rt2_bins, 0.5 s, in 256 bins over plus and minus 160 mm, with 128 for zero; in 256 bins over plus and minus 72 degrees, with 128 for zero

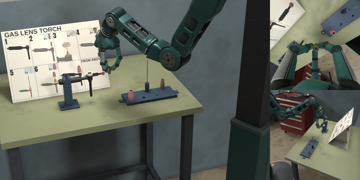R 550 52 1016, 3 -4 -100, -99 11 -3, 13, tips 0 -13 152, 15 9 152, -13 8 152. Base. Camera -682 1144 1771, 62 -63 -46, -72 -70 -2

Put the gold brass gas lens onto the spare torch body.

0 164 165 148 129 128 140 255 128 128 128 128 128 128 128 128 128 128 128 128
